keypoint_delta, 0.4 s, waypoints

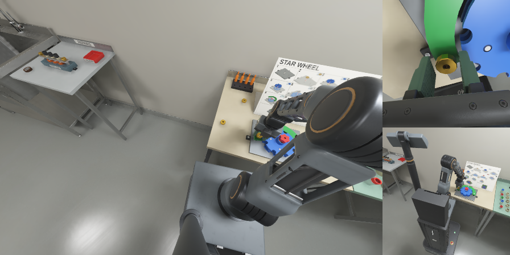R 341 573 290, 0 100 0, 85 0 -53, 37. Base. Head 12 60. Camera 638, 0 87 50, 100 0 0

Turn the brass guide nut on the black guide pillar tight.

R500500500496500446503500553 B500500500
